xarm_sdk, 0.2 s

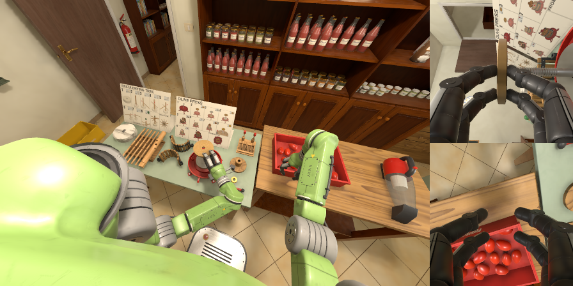R 516 -200 212, 1 0 -100, 17 99 0, 34, tips 18 -25 147, 18 25 147, -18 25 147, -18 -25 147. L 452 213 222, 64 77 1, 0 2 -100, 7, tips 19 12 146, 18 -11 146, -18 -11 146, -18 13 145. Base. Head 22 54. Camera 100 28 862, 55 23 -80, 38 -93 0
right.set_servo_cartesian([515.9, -199.7, 211.8, 180.0, 0.4, 170.2])
right.set_gripper_position(227)
right.move_thumb(18.4, -24.5, 146.5)
right.move_index(18.4, 25.1, 146.5)
right.move_middle(-18.4, 25.1, 146.5)
right.move_ring(-18.4, -25.1, 146.5)
left.set_servo_cartesian([451.7, 213.4, 222.5, -89.2, 0.5, -39.9])
left.set_gripper_position(49)
left.move_thumb(18.5, 12.1, 145.5)
left.move_index(18.4, -11.2, 145.9)
left.move_middle(-18.4, -10.6, 145.8)
left.move_ring(-18.4, 12.7, 145.2)
base.move(0.0, 0.0, 0.0)
head.move(22.3, 53.5)

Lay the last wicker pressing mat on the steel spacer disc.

right.set_servo_cartesian([516.2, -199.9, 211.7, 179.9, 0.4, 170.2])
right.set_gripper_position(230)
right.move_thumb(18.4, -24.7, 146.6)
right.move_index(18.4, 25.5, 146.9)
right.move_middle(-18.4, 25.5, 146.9)
right.move_ring(-18.4, -25.5, 146.9)
left.set_servo_cartesian([452.9, 214.0, 212.4, -88.3, 0.6, -39.9])
left.set_gripper_position(0)
left.move_thumb(18.5, -1.9, 139.1)
left.move_index(18.4, 10.4, 134.8)
left.move_middle(-18.4, 11.9, 133.9)
left.move_ring(-18.4, -8.7, 134.5)
